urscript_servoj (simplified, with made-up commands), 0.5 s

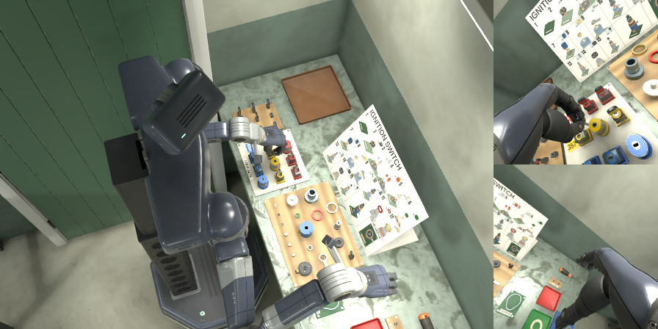R joints 92 80 -47 103 85 -97 5, 381 -446 445, 0 0 -100, 100 0 0, 96, tips 15 -12 123, 21 106 124, 4 106 125, -13 107 122, -28 104 102. L joints -6 -25 -12 125 -17 -64 18, 340 137 117, 3 1 -100, -100 -1 -3, 1, tips 15 -38 124, 24 -54 125, 7 -54 125, -10 -43 56, -22 -42 51. Torso joints 708. Base. Camera 23 -690 1838, 11 42 -90, 96 -29 -2
right: servoj([1.6088, 1.4019, -0.8183, 1.7923, 1.4845, -1.6968, 0.0791])
right: rq_move(0)
right: set_thumb([0.015, -0.012, 0.123])
right: set_index([0.021, 0.106, 0.124])
right: set_middle([0.004, 0.106, 0.125])
right: set_ring([-0.013, 0.107, 0.122])
right: set_little([-0.028, 0.104, 0.102])
left: servoj([-0.1050, -0.4278, -0.2120, 2.1825, -0.3018, -1.1142, 0.3209])
left: rq_move(251)
left: set_thumb([0.015, -0.038, 0.124])
left: set_index([0.024, -0.054, 0.125])
left: set_middle([0.007, -0.054, 0.125])
left: set_ring([-0.010, -0.043, 0.056])
left: set_little([-0.022, -0.042, 0.051])
set_torso([0.708])
set_base([0.000, 0.000, 0.0000])

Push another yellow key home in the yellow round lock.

right: servoj([1.6086, 1.4022, -0.8182, 1.7932, 1.4846, -1.6970, 0.0801])
left: servoj([-0.1115, -0.4376, -0.2190, 2.1252, -0.3137, -1.0505, 0.3365])
left: rq_move(255)
left: set_thumb([0.016, -0.048, 0.120])
left: set_index([0.023, -0.049, 0.123])
left: set_middle([0.006, -0.050, 0.123])
left: set_little([-0.022, -0.042, 0.050])
set_base([0.000, 0.000, -0.0001])
